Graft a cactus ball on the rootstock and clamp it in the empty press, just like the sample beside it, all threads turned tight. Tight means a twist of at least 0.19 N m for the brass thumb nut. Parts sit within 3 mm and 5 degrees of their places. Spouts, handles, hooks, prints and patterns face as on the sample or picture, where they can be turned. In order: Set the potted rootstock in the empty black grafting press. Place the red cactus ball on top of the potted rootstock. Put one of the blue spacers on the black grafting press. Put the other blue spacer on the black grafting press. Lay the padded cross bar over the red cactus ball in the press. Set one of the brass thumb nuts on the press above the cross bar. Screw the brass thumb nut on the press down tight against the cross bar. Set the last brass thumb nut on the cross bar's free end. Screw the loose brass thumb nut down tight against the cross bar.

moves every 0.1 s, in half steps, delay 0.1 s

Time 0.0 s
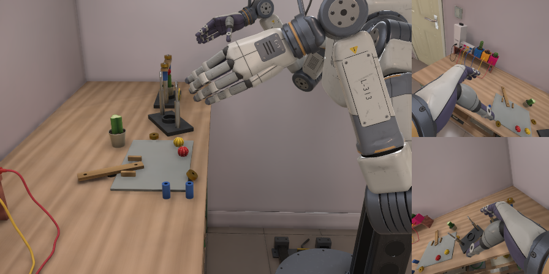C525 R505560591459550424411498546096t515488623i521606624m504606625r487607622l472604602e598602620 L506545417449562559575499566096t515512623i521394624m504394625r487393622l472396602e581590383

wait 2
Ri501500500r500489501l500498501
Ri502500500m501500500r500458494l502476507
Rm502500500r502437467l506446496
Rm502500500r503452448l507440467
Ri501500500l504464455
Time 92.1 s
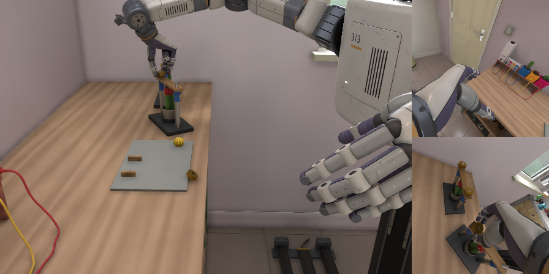C525 R461584568500600500553500585032t515523624i524570625m506571625r490543558l478541552e524520564 L534545340434562542553499585096t515512623i521394624m504394625r487393622l472396602e616590329

R500502500500380500500i500501500l501498503e582550576
R500500500500380500500i500501500m500501500r500497504l500499502
R500498500500378500500i500501500r500499504l501498503
R500498500500378500500
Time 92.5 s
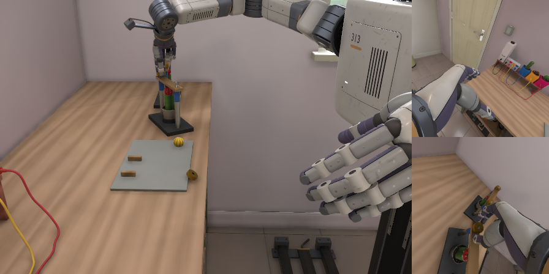C525 R461584568500600500475500597034t515522624i524571625m506572625r490541561l478540555e540528578 L534545340434562542553499585096t515512623i521394624m504394625r487393622l472396602e616590329

R501500502500378500500r500500502l501499503
R501502502498382501500r500500502
R500502500498382501500
R500502500498388501500r500500502l500501501
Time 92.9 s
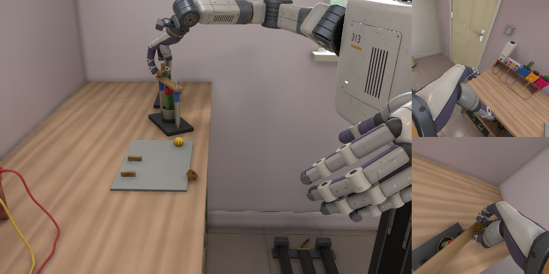C525 R461584567501600500413501549035t515522624i524571625m506572625r490541564l479538558e557540587 L534545340434562542553499585096t515512623i521394624m504394625r487393622l472396602e616590329

R498502501498394501500r500499501
R498502501498398501500r500499501
R498500501498400501500
R501500502500402500500
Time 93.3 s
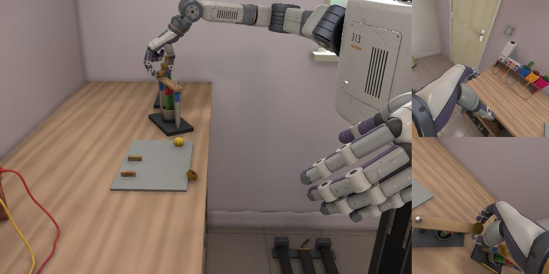C525 R461584567500600500402500480035t515522624i524571625m506572625r490540566l479539559e564544589 L534545340434562542553499585096t515512623i521394624m504394625r487393622l472396602e616590329

R500500500500398500500
R498500501500394500500
R497498499498400501500
R499500498498410501500
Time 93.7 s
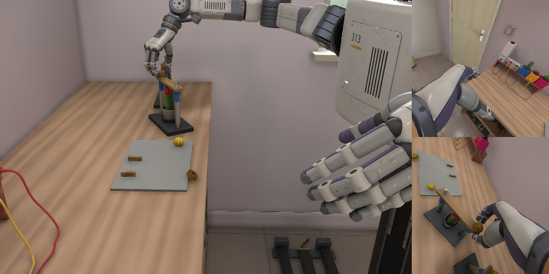C525 R461584568500600500437501423035t515522624i524571625m506572625r490540566l479539559e556539587 L534545340434562542553499585096t515512623i521394624m504394625r487393622l472396602e616590329

R501500497500438500500
R499500498500470500500
hold
R501500502
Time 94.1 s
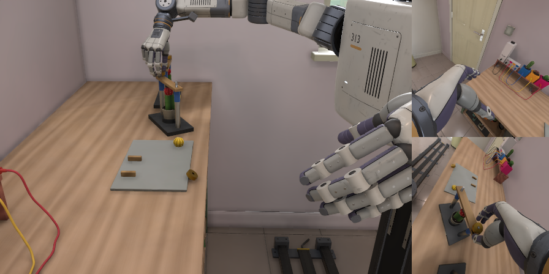C525 R460584567500600500467500405035t515522624i524571625m506572625r490540566l479539559e545534582 L534545340434562542553499585096t515512623i521394624m504394625r487393622l472396602e616590329

hold
hold
Rt500503500i500498500m501498500
R500500500500502500500t500505500i500496500m501495500
R500500500500512500500t500505500i500496500
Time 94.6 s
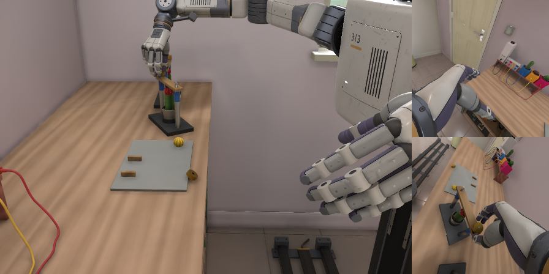C525 R461584568500600500467500406034t515523624i524571625m506572625r490540566l479539559e545534582 L534545340434562542553499585096t515512623i521394624m504394625r487393622l472396602e616590329

R500500500500528500500t500504500i500496500m500495500
R500500500500560500500t500503499i500500499m499500500
R502500499500590500500t501504499i500500499m499500500r500500497l500500498
R503500501500604500500m500500499
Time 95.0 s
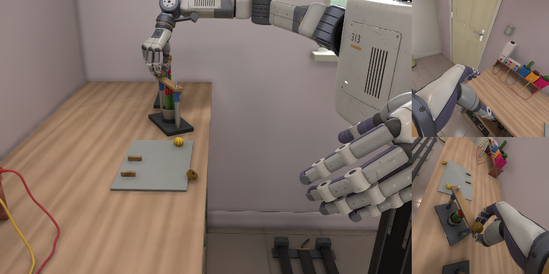C525 R461584568500600500450500414026t514526625i524567625m506567625r490540566l479539559e550536584 L534545340434562542553499585096t515512623i521394624m504394625r487393622l472396602e616590329

R502498499501604502500t501506499i500498500m500498499r500500497l500500497
R499500498501602502500i500497500m500497499r500500497
R499500498501602502500t501506499i499496500m500496499r500500497l501501498e529520505
R499500498498602501500r500500497l501501498
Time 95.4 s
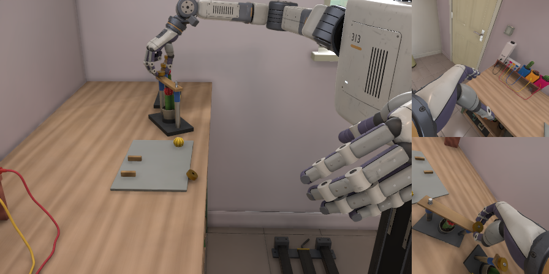C525 R461584568501600501406501465025t514528624i524567625m506567625r490540562l479539556e563542589 L534545340434562542553499585096t515512623i521394624m504394625r487393622l472396602e616590329

R499500498500602500500l500501498
R499500498500604500500r500501498l500501498
R500500500502610499500
R498500501502616499500l500501499e426460474
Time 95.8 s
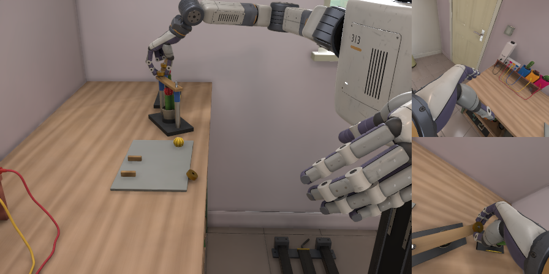C525 R461584568500600500405500532024t514527624i523567625m506567625r490540559l479541553e563542589 L534545340434562542553499585096t515512623i521394624m504394625r487393622l472396602e616590328

R498500501502620499500r499501499
R498500501502624499500e401446454
R498500501501622497500
R499498503501622497500
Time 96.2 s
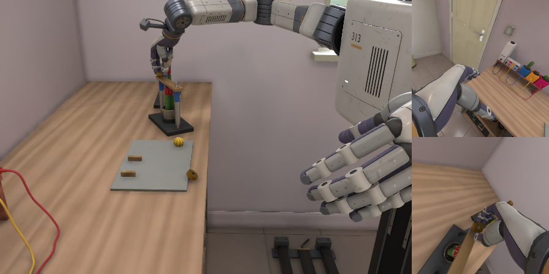C525 R461584567499600499455500589024t514527624i523566625m506566625r490542558l478541552e547535583 L534545340434562542553499585096t515512623i521394624m504394625r487393622l472396602e616590329

R501502502501622497500e408470435
R501500502501622497500t502508498r500501499
R501500502501622497500e422482431
R503502501500620496500e431480430
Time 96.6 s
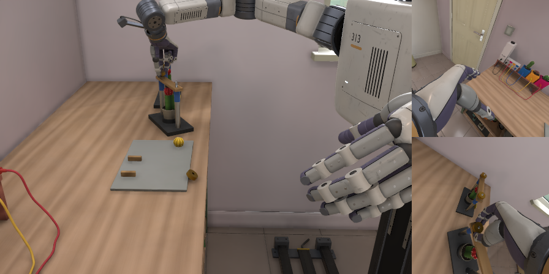C525 R461584568499600500534501594024t514527624i523566625m506566625r490542558l478542552e530528572 L534545340434562542553499585096t515512623i521394624m504394625r487393622l472396602e616590329

R501500502501610497500e441470431
R501500502501592497500e454474439
R501498502499560498500
R503498501499528498500
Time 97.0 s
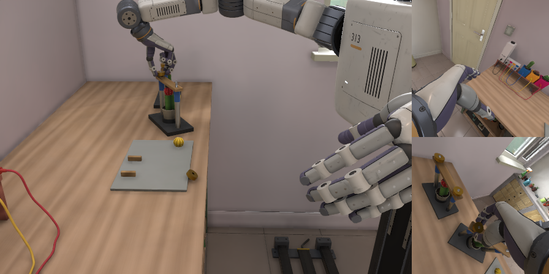C525 R461584568500600501587500548024t514527624i523566625m506566625r490542557l478542552e519524559 L534546340434562542553499585096t515512623i521394624m504394625r487393622l472396602e616590329

hold
hold
hold
R501500502500496500500t502504499i500499500m500499500
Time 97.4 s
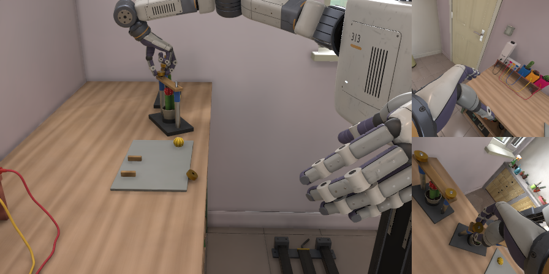C525 R461584568500600501593500537024t514527624i523566625m506566625r490542557l478542552e517524557 L534545340434562542553499585096t515512623i521394624m504394625r487393622l472396602e616590329

R501500502500486500500t500501500i500499500m500499500
R501500502500448500500t500498500i500502500m500502500e522480519
R501500502499408498500t500496500i500504500m500504500
R502500499499384498500i500504500m500504500
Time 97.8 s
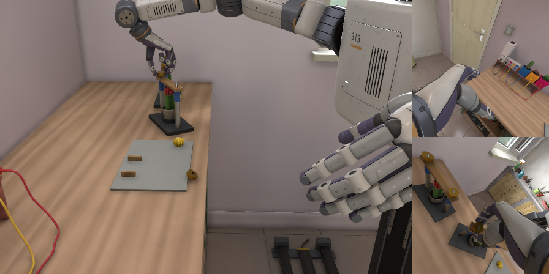C525 R461584568500600501587500549026t514525624i523566625m506567625r490542557l478542552e519523559 L534545340434562542553499585096t515512623i521394624m504394625r487393622l472396602e616590329

R502500499499380498500e569508570
R500500500498378501500m500502500r500500502l500499502
R500500500498378501500t501499500i500501500r501497504l500498505e586548578
R499500498500378500500r500498506
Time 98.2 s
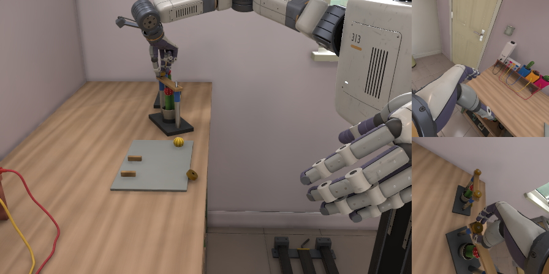C525 R461584568500600500526500597033t514522624i523570625m506571625r490542558l478541553e531523571 L534545340434562542553499585096t515512623i521394624m504394625r487393622l472396602e616590329

R500500500500380500500i500501500l500500503
R500500500500380500500r500501503l501500502
R500500500500378500500r500500502
R501500502499378503500r500500502
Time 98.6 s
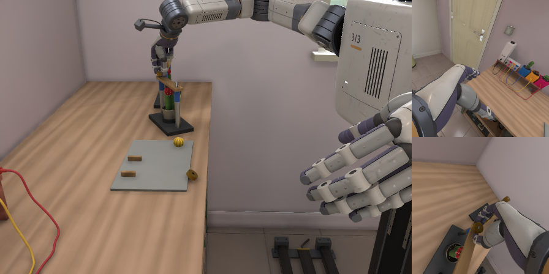C525 R461584568501600500447501585035t514522624i523571625m506572625r490541564l478540558e549534584 L534545340434562542553499585096t515512623i521394624m504394625r487393622l472396602e616590329

R501500502498382501500l500499501
R501500502498388501500r500500501
R498500501498394501500
R498502501498400501500
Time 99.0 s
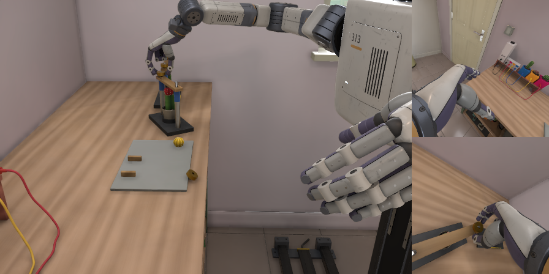C525 R461584568501600500402501522035t514522624i523572625m506572625r490540566l478539559e563544589 L534545340434562542553499585096t515512623i521394624m504394625r487393622l472396602e616590329

R498502501498402501500
R500502500500400500500
R500500500500398500500
R500498500500396500500
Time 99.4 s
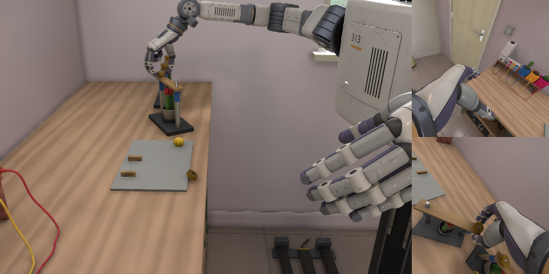C525 R461584568500600500410500456035t514522624i523572625m506572625r490540566l478539559e562543588 L534545340434562542553499585096t515512623i521394624m504394625r487393622l472396602e616590329

R498498501500402500500
R497498499498410501500
R499500498498438501500
hold
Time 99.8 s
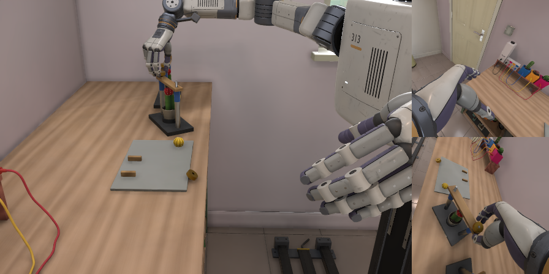C525 R461584568500600500455500411035t514522624i523572625m506572625r490540566l478539559e549535584 L534545340434562542553499585096t515512623i521394624m504394625r487393622l472396602e616590329

R502500499500492500500
hold
hold
Rt501505500i500496500m500495500
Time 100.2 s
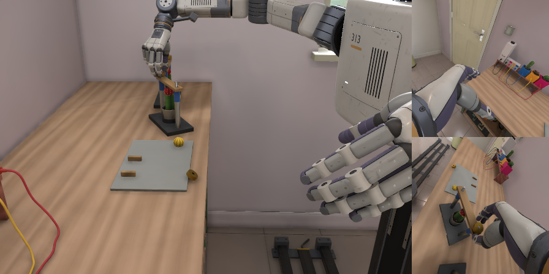C525 R461584568500600499468499405035t514522624i523572625m506572625r490540566l478539559e545534582 L534545340434562542553499585096t515512623i521394624m504394625r487393622l472396602e616590329

R500502500502504499500
R500500500502512499500t500504500i500496500m500495500
R501500502500528500500t501500500i501500500m500501500
R501500502500560500500t501504499i500499499m500499499r500500499l501501499
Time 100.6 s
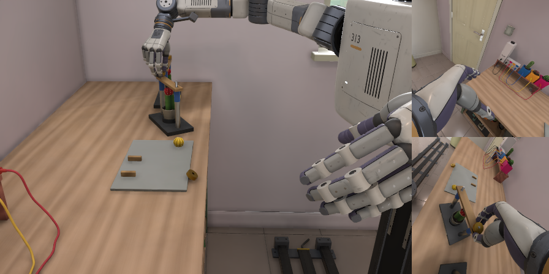C525 R461584568500600500465500406027t515525624i523568625m506567625r490540566l478539559e546534582 L534545340434562542553499585096t515512623i521394624m504394625r487393622l472396602e616590329

R501502502500590500500t501503499m500500499r500500497l501501498
R502500499501606502500t500504500i500499500m500498500l501500497
R502498499499604503500t500503500r500500497l500500497
R499498498499602503500t501504499i500498500m500497499r500500497
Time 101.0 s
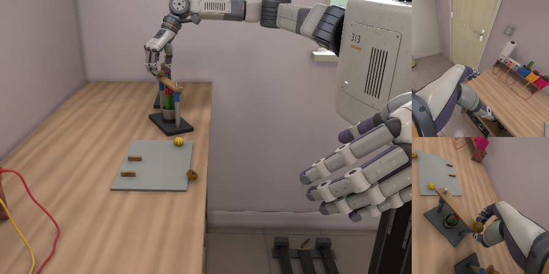C525 R461584568501600501423501436026t515527624i524567625m506568625r490540563l479539557e558540587 L534545340434562542553499585096t515512623i521394624m504394625r487393622l472396602e616590329

R497500499500600500500t501505499i499496500m500495499r500500497l500501498
R499500498500602500500t501506499l500501498
R500500500500602500500r500501498l500501498
R500500500500606500500i500497499l500501498
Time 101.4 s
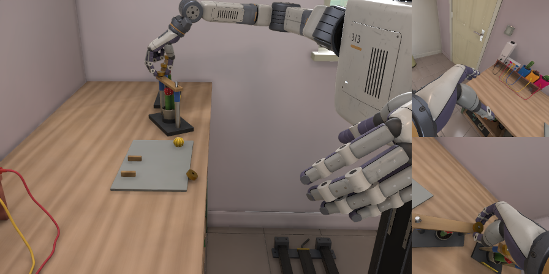C525 R461584568501600500400501498024t515527624i523566625m506567625r490540560l479540554e565543589 L534545340434562542553499585096t515512623i521394624m504394625r487393622l472396602e616590329

R498500501500610500500r500501498
R498500501500616500500m500495498
R498500501500620500500e412456466 Le498500501
R500500500502622499500
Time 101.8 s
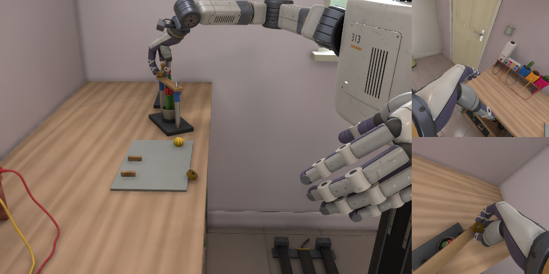C525 R461584568500600499424500565024t515527624i524566625m506567625r490541558l478541552e556539587 L534545340434562542553499585096t515512623i521394624m504394625r487393622l472396602e616590329

R501498502502622499500
R500500500501622497500
R501500502499622498500e408468435
R501500502500622500500
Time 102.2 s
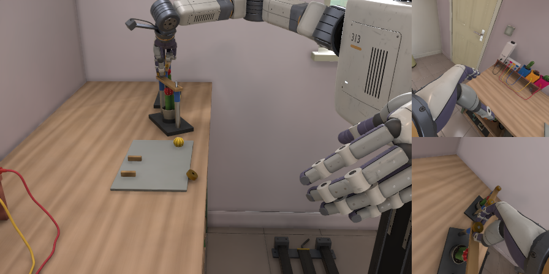C525 R461584568500600500494500600024t515527624i524566625m507566625r490541558l478541552e538531578 L534545340434562542553499585096t515512623i521394624m504394625r487393622l472396602e616590329

R501500502502622499500e426482433
R502502499501620497500e431480430
R500500500502608499500e443474434
R501498502500590500500t502507498m499497499r499501499e457476444
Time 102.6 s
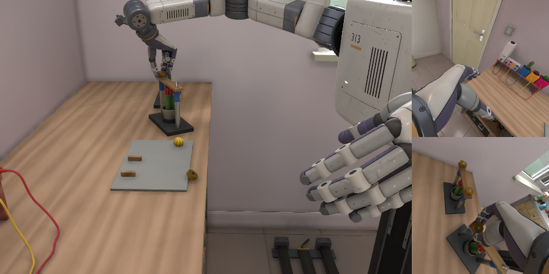C525 R461585568500600500569500573024t515527624i524565625m507566625r490541558l478541552e523527565 L534545340434562542553499585096t515512623i521394624m504394625r487393622l472396602e616590329

R501498502500556500500
R501498502500526500500
hold
hold
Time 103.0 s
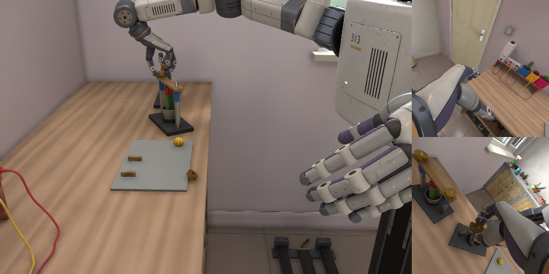C525 R461584568500600500593500537024t515527624i524565625m506565625r490542557l478541552e517524557 L534546340434562542553499585096t515512623i521394624m504394625r487393622l472396602e616590329

hold
R500500500500496500500t500505499i500499500m500499500
R501500502500484500500t500501500i500499500m500499500
R501498502500448500500t500498500i500502500m500502500e524482523
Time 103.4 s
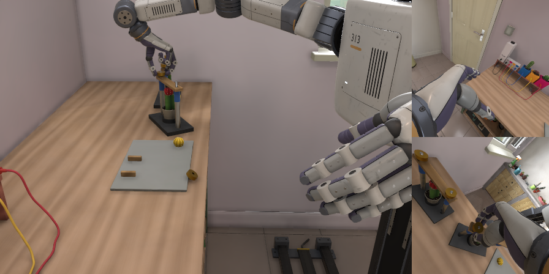C525 R461584568500600500592500539024t515526624i524566625m506566625r490542557l478541552e517524557 L534545340434562542553499585096t515512623i521394624m504394625r487393622l472396602e616590329

R501500502498408501500t500496500i500504500m500504500
R502500499498384501500
R502500499500378500500i500503500m500503500r500500501
R502500499500380500500i500502500m500502500r500500502l500500502e576530574
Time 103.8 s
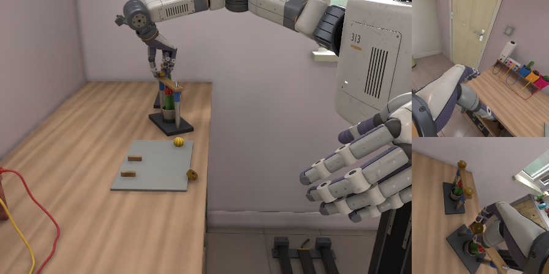C525 R461584568500600500553500585032t515522624i524569625m506570625r490542557l478541552e524521564 L534545340434562542553499585096t515512623i521394624m504394625r487393622l472396602e616590329

R499502498500378500500r501497504l501498505
R500500500500378500500i500501500r500499506e593560574
R500498500500378500500m501501500r500500504l500500503
R501498502500380500500r500501503l500500502
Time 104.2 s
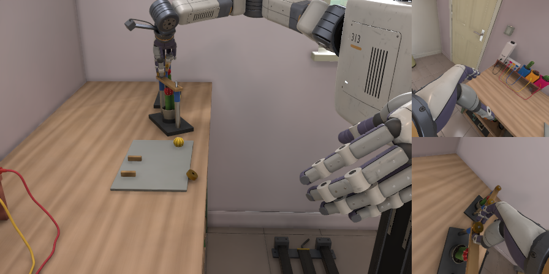C525 R461584568500600500475500597034t515522624i524571625m506571625r490540563l479539557e540528578 L534545340434562542553499585096t515512623i521394624m504394625r487393622l472396602e616590329

R500500500498378501500r500500502l500500502
R500502500498382501500
R501502502498382501500r500499501
R501500502498388501500
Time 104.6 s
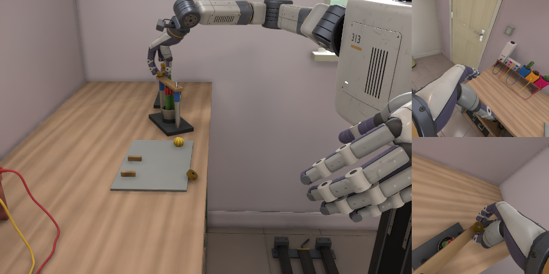C525 R461584568501600500413501549034t515522624i524571625m507572625r490541565l478540559e558540587 L534545340434562542553499585096t515512623i521394624m504394625r487393622l472396602e616590329

R499500503498394501500r500500501
R498500501498398501500
R498502501498402501500
R498502501498402501500
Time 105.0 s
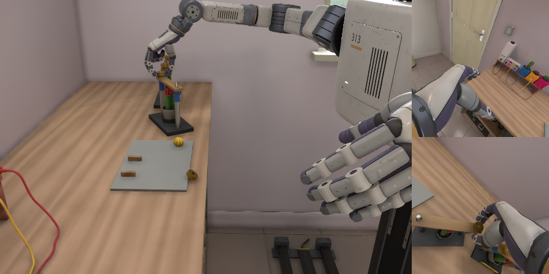C525 R461584568501600500402501479034t515522624i524571625m507572625r490540566l478540559e565544589 L534545340434562542553499585096t515512623i521394624m504394625r487393622l472396602e616590329

R498500501500398500500
R500500500500394500500
R499498498500400500500
R499500498498412501500
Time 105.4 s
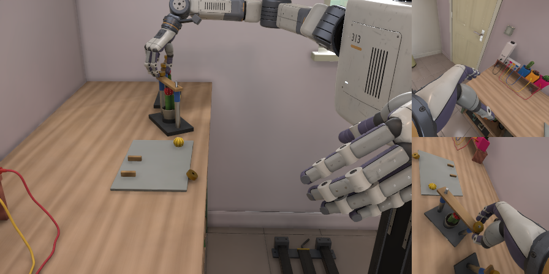C525 R461584568501600500437501423034t515522624i524571625m507572625r490540566l478540559e556539587 L534545340434562542553499585096t515512623i521394624m504394625r487393622l472396602e616590329

R499498498498438501500
hold
hold
hold
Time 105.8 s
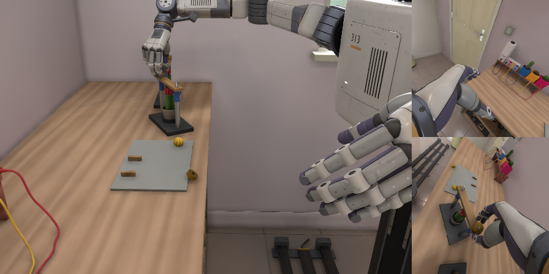C525 R461584568500600500467500406034t515522624i524571625m507572625r490540566l478540559e545535582 L534545340434562542553499585096t515512623i521394624m504394625r487393622l472396602e616590329

hold
Rt500504500i500496500m500495500
R499502498500502500500
R500500500500512500500t500504500i500495500m500495500
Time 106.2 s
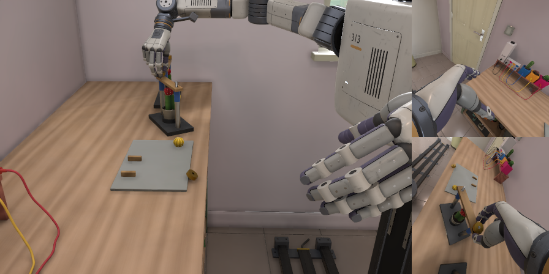C525 R461584568500600500467500406030t515524624i524569625m507569625r490540566l478540559e545535582 L534545340434562542553499585096t515512623i521394624m504394625r487393622l472396602e616590329

R500500500500526500500t500504500m500497500
R501500502502560499500t500503500i500499500m500499500r500500499
R501502502502590499500t500504499m499498499r500500497l501500498
R501500502501606502500t501507499i499497500m499496499
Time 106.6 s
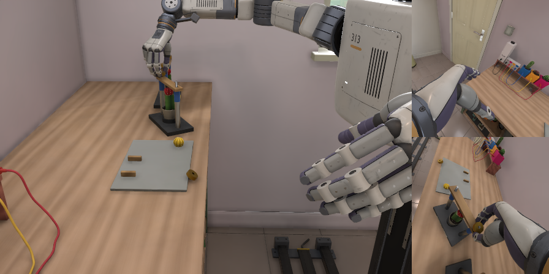C525 R461584568501600500443501418025t515526624i524566625m507567625r490540565l478540559e550536584 L534545340434562542553499585096t515512623i521394624m504394625r487393622l472396602e616590329

R500500500499604503500i499496499m500495499r500500497l501500497
R500500500499604503500i499495499r500500497
R500502500500602500500m500495498r500500497l500500498e529518505
R500500500500602500500t500506498r500500497l500500498
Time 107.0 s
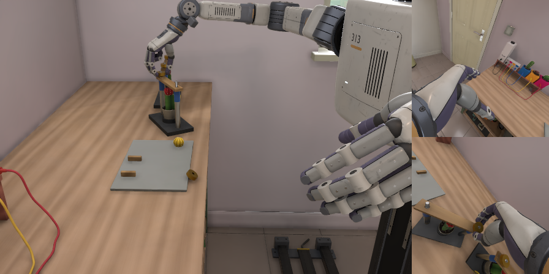C525 R461584568500600500404500473023t515528624i524566625m507566626r490540562l479540556e563542589 L534545340434562542553499585096t515512623i521394624m504394625r487393622l472396602e616590329

R498500501500602500500l500500498
R498500501500604500500
R501500502500610500500r500501498l500501498
R501500502500616500500e428464477
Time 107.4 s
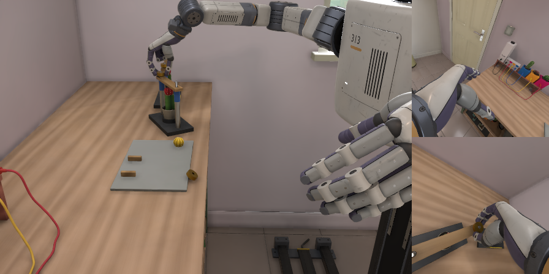C525 R461584568500600500408500540023t515527624i524566625m506566625r490540559l479540554e563542589 L534545340434562542553499585096t515512623i521394624m504394625r487393622l472396602e616590328

R499500503500622500500
R498500501500622500500r499502499e401450454
R500500500502622499500t500506499i500497499
R500498500502622499500t500507499r500501500
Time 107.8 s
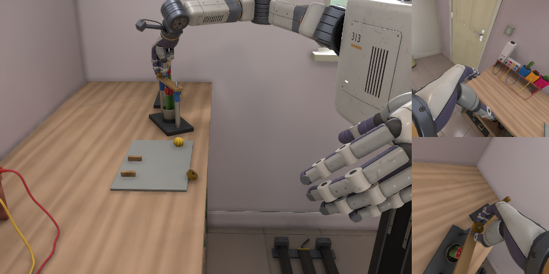C525 R461584568500600499465500594023t515527624i524565625m506565625r490542557l478541552e547535583 L534545340434562542553499585096t515512623i521394624m504394625r487393622l472396602e616590329

R500502500502622499500e411468436
R500500500500620500500
R500500500500620500500e427486435
R500502500499618498500e435480432
